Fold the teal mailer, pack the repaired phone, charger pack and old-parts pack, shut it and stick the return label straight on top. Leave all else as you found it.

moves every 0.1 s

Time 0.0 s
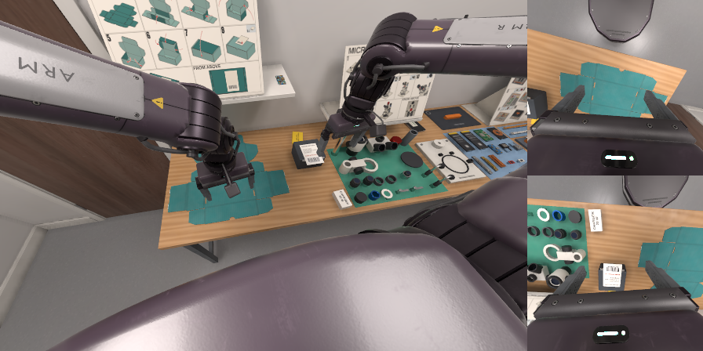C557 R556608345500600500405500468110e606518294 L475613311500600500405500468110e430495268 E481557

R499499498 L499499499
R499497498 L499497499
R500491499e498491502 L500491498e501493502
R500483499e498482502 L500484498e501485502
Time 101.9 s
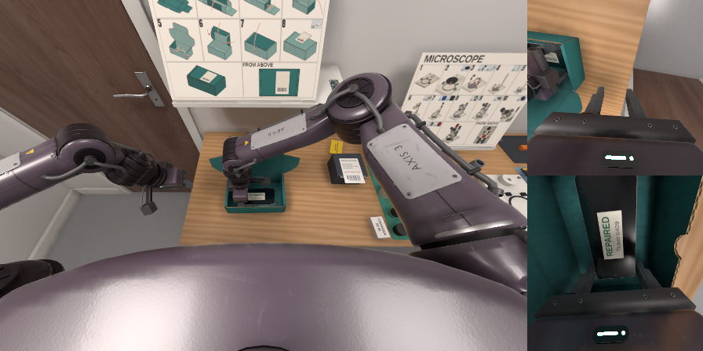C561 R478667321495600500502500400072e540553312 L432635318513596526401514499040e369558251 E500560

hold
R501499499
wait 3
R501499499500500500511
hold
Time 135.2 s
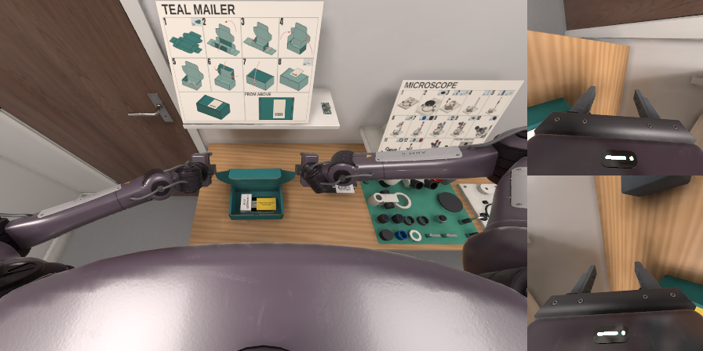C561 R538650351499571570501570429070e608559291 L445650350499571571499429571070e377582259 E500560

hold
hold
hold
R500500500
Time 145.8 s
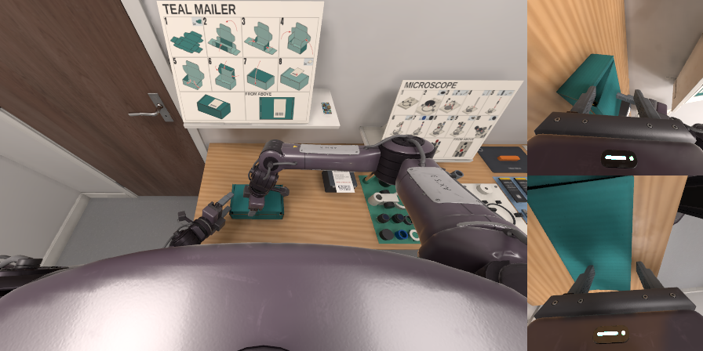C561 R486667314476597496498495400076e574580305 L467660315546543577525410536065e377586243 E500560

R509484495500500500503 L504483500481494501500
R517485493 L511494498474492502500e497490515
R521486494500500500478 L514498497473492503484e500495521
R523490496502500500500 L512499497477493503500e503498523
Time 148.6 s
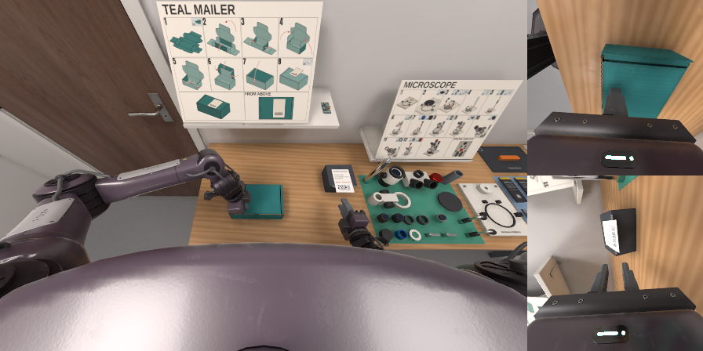C560 R575663314498538593497593462024e622582249 L481672312521598500502500600000e399589287 E500560

R527519517514502498500e485530488
R508521520e487522494
R500513513e493512498
R499504504
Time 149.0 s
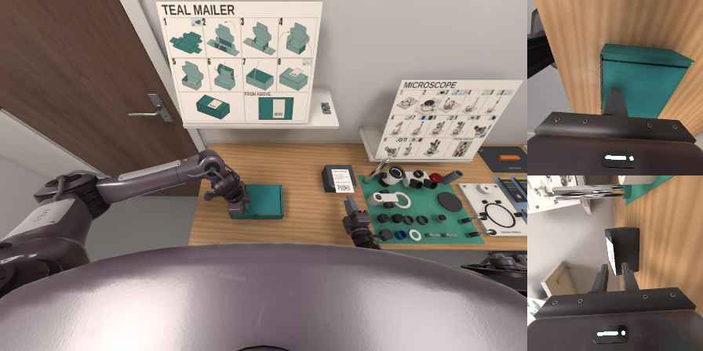C560 R585671321501521598499598479024e617592245 L481672312521598500502500600000e399589287 E500560

hold
hold
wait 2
R498498499 L498500498
R497498499
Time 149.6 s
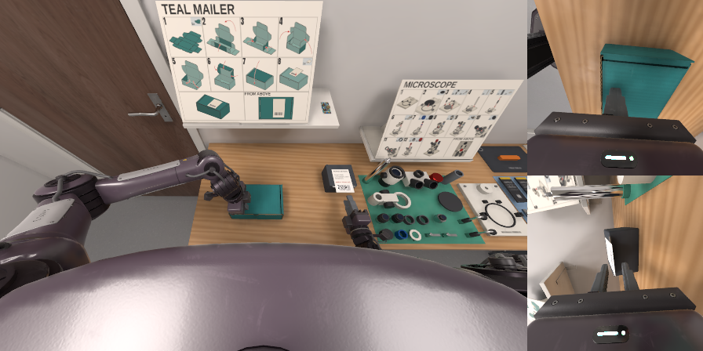C560 R585671321501521598499598479024e617592245 L481672312521598500502500600000e398589286 E500560

L498500498
hold
hold
R499499501 L499497500
R499499509 L498485503
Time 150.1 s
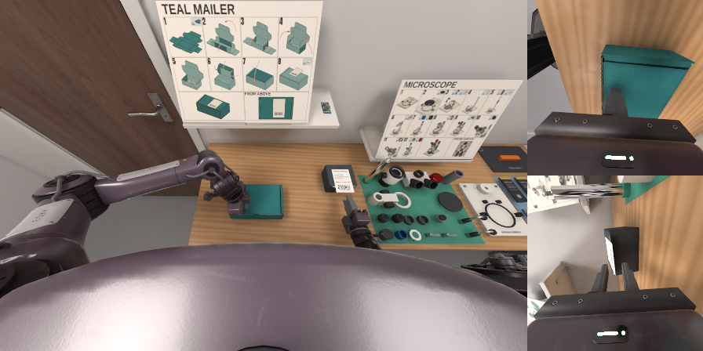C560 R585671322501521598499598479024e617592246 L481672312521598500502500600000e398589286 E500560

R500499518e498502500 L498473509
R500500521e498502500 L495473527
R499500518500500499500 L493478543e506478520
R499499513 L492483543e507478520
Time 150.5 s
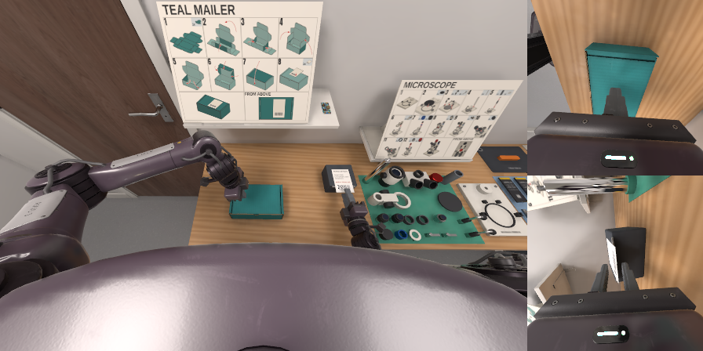C560 R585671330501521598500598479024e616593247 L479661323521598500502500600000e399582292 E500560

R500499507500500500476 L493487535e507486513
R500498502 L496493518
hold
hold
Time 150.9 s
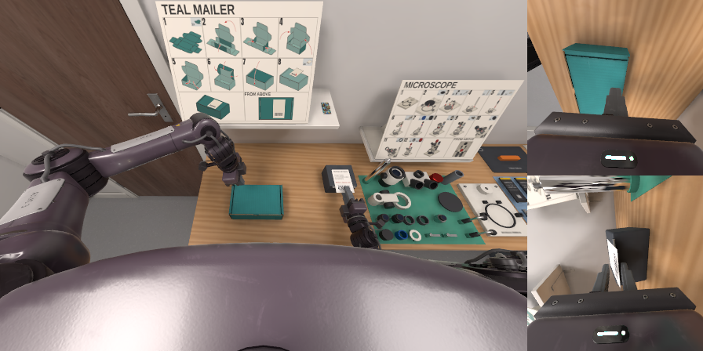C561 R585671332501521598499598479013e616593247 L477658333521598500502500600000e401578295 E500560

hold
hold
hold
hold
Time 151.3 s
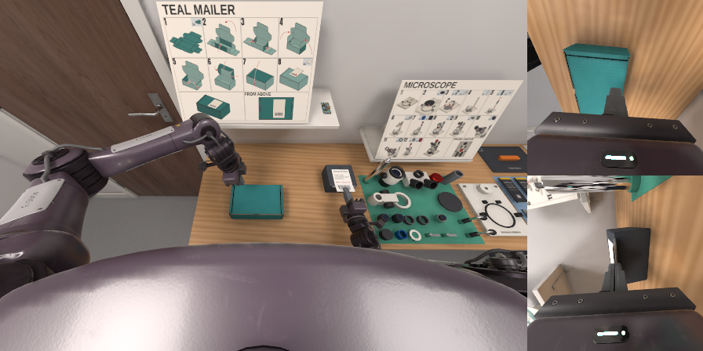C561 R585670332501520598500598480000e616593247 L477658333521598500502500600000e401578295 E500560

hold
hold
R499496499
R499491499
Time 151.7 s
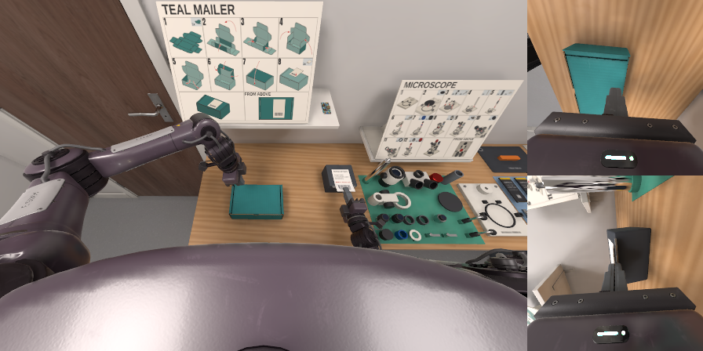C561 R585669332501521598500598479000e616592247 L477658333521598500502500600000e401578295 E500560

R499482497
R499475494
R496471491
R488472489
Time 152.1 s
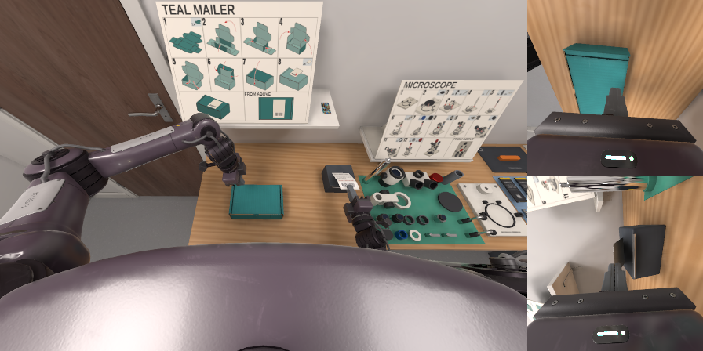C561 R583659329502521598499598479000e621585245 L477658333521598500502500600000e401578295 E500560

R469481489
R450492489
R441498490e479535491
R440499490e473540479
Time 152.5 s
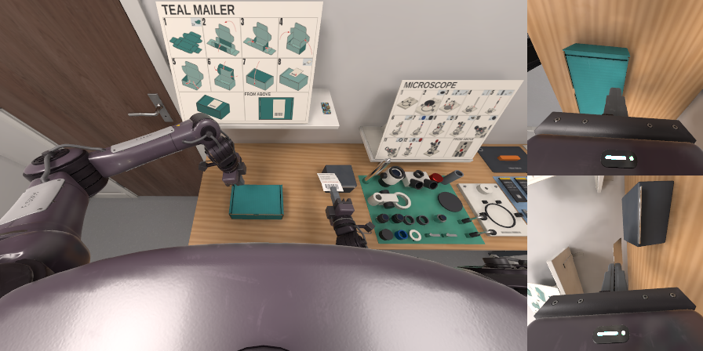C561 R565656326501521598499598479000e616592243 L477658333521598500502500600000e401578295 E500560

R440500489e467541473
R441500489e462540473
R442500489e457536475
R441500490e453532477
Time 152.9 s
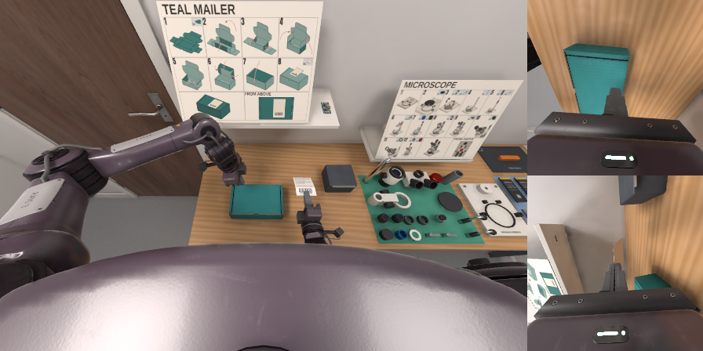C560 R536656321502521598499598479000e600610231 L477658333521598500502500600000e401579295 E500560

R441500490e450528482
R441500489e449524487
R441500490e446519486
R443500490e446514487
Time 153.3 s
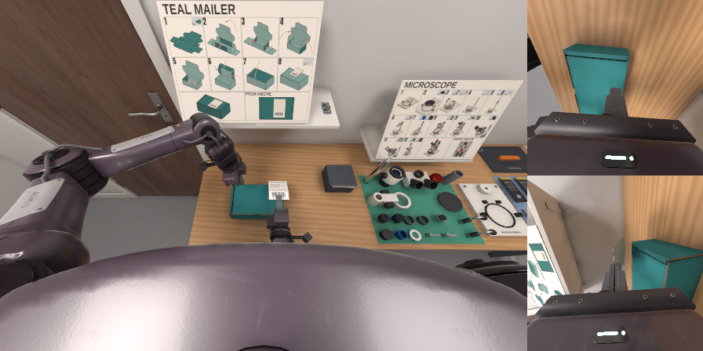C560 R510656317502521598500598479000e577620223 L477658333521598500502500600000e401578295 E500560

R452499491e452507487
R464500493e463503490
R481500496
R495500498
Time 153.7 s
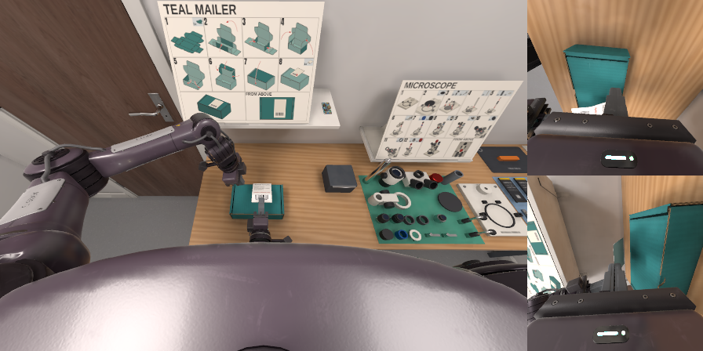C560 R497656315502521598500598479000e561623219 L478658333521598500502500600000e402579295 E500560

R501499499
hold
hold
hold
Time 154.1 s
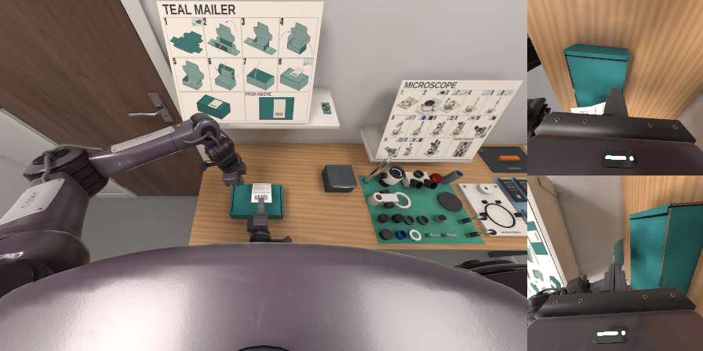C560 R497656315501521598500598479000e561623219 L477658333521598500502500600000e402579295 E500560

R502500499
hold
R502500499
hold
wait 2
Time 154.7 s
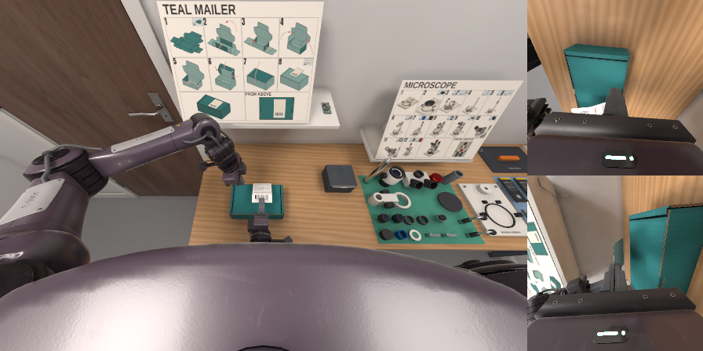C560 R497656315501521598500598479000e562622219 L477658333521598500502500600000e402579295 E500560

R500506498500501500500 L511500499e507496507
R499512498 L522501499e515495513
R500513499 L531502499e523499515
R501512499 L536504499
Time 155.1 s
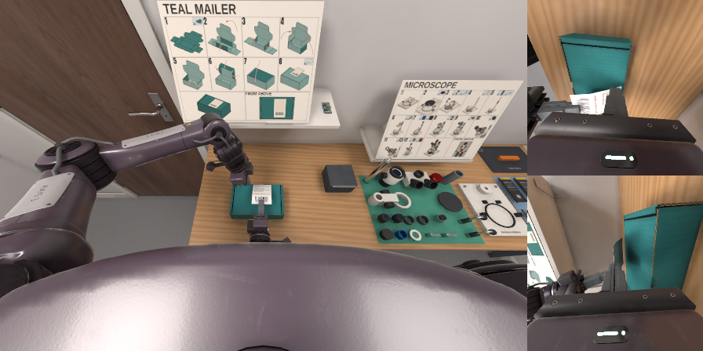C560 R497660314502521598500598479000e560623219 L486659333521598500502500600000e408577300 E500560

R501515496 L537509498
R501517492 L532515498
R500515492 L521519498
R500510495 L510520498
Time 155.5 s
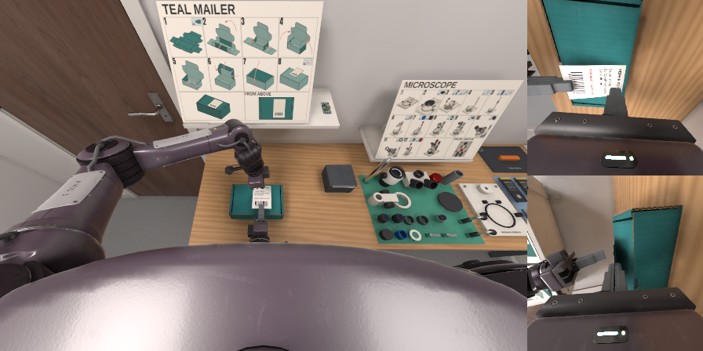C560 R496667312502521598499598479000e557623219 L499665332520598500502500600000e419582303 E500560

L504519499
R500501499 L501517499
L500510500
hold
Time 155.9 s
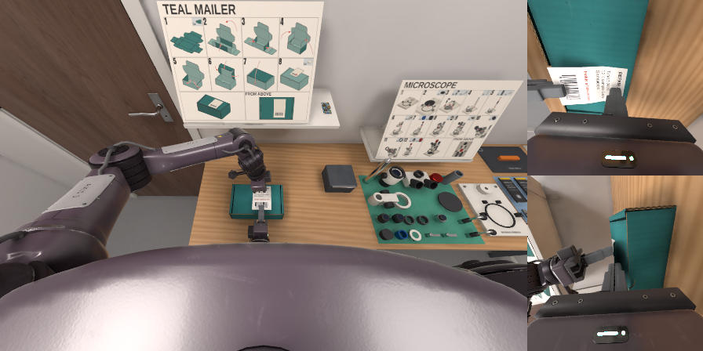C560 R497669312502521598500598479000e557623219 L500672333521598500502500600000e421584303 E500560

hold
R500499499500500500512
hold
hold
